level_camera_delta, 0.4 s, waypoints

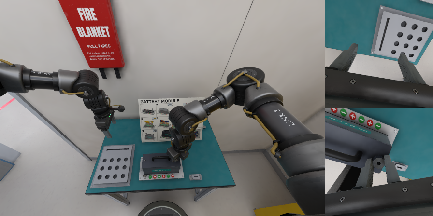R 76 593 237, 0 100 0, 81 0 58, 23. L -273 515 360, 0 100 0, 4 0 -100, 84. Base. Head -2 45. Camera 710, 0 70 71, 100 0 0

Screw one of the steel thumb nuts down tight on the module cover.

R500500499501434500510 L500500500 B500500500
